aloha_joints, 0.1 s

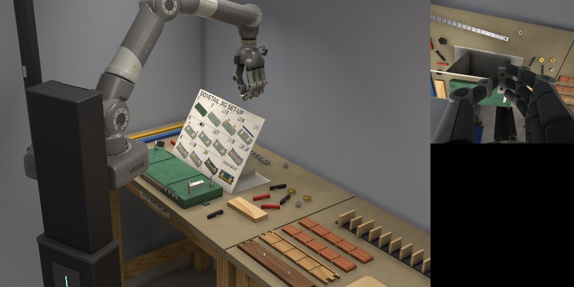R joints 2 37 -18 74 -14 84 63, 689 -146 325, 1 -1 -100, -28 -96 1, 12, tips 0 -20 176, 30 16 178, 0 16 178, -30 16 178. Torso joints 881. Base. Camera -1190 -1150 1053, 78 48 -40, 52 -85 0
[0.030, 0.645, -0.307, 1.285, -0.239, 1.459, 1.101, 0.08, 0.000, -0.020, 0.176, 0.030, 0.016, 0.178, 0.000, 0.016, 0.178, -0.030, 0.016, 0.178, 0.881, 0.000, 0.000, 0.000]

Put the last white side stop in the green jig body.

[-0.060, 0.567, -0.316, 1.410, -0.241, 1.408, 1.207, 0.00, 0.000, -0.009, 0.172, 0.030, 0.011, 0.176, 0.000, 0.009, 0.175, -0.030, 0.010, 0.176, 0.881, 0.000, 0.000, 0.000]
